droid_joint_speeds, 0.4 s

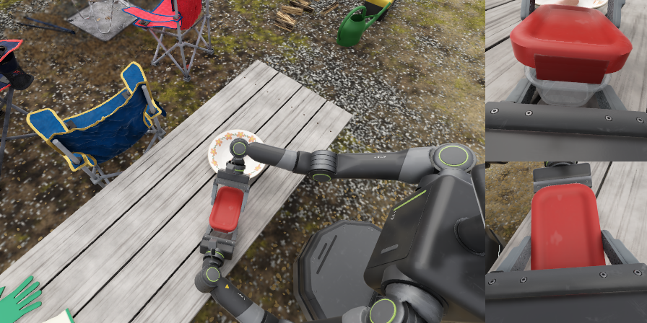R joints 64 -11 35 57 -93 96, 600 149 550, -30 75 -59, 93 37 0, 97. L joints 19 26 85 -93 74 -67, 579 201 491, 34 -86 -38, -93 -37 0, 78. Torso joints 308. Camera 408 404 1455, 24 -42 -88, -83 -56 4

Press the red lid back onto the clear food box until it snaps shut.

[0.01, -0.08, 0.06, -0.33, -0.03, 0.07, 0.21, 0.00, 0.00, 0.00, 0.00, 0.00, 0.00, 0.37, 0.000]
